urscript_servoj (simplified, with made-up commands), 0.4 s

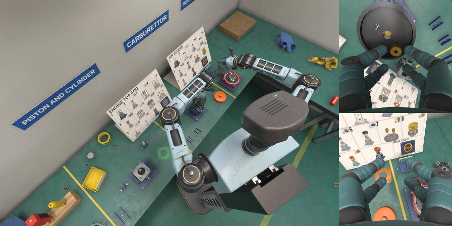R joints 71 78 -79 104 -120 40 -57, 602 -379 252, 74 7 -67, 9 -100 0, 32, tips 19 -24 131, 19 24 131, -19 24 131, -19 -24 131. L joints 80 -7 -87 67 -105 96 -130, 462 -86 193, 5 11 -99, -92 39 0, 25, tips 18 21 131, 19 -21 131, -19 -20 131, -19 20 131. Torso joints 793. Base. Camera 56 337 1144, 38 -22 -90, -49 -87 0
right: servoj([1.2373, 1.3606, -1.3798, 1.8118, -2.0946, 0.6914, -0.9887])
right: rq_move(183)
right: set_thumb([0.019, -0.024, 0.131])
right: set_index([0.019, 0.024, 0.131])
right: set_middle([-0.019, 0.024, 0.131])
right: set_ring([-0.019, -0.024, 0.131])
left: servoj([1.3963, -0.1222, -1.5102, 1.1629, -1.8406, 1.6698, -2.2634])
left: rq_move(197)
left: set_thumb([0.018, 0.021, 0.131])
left: set_index([0.019, -0.021, 0.131])
left: set_middle([-0.019, -0.020, 0.131])
left: set_ring([-0.019, 0.020, 0.131])
set_torso([0.793])
set_base([0.000, 0.000, 0.0000])

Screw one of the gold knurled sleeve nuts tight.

right: rq_move(181)
right: set_thumb([0.019, -0.025, 0.131])
left: servoj([1.3452, -0.1383, -1.4329, 1.1185, -1.8112, 1.7374, -1.2911])
left: set_thumb([0.018, 0.021, 0.130])
set_base([0.000, 0.000, -0.0001])
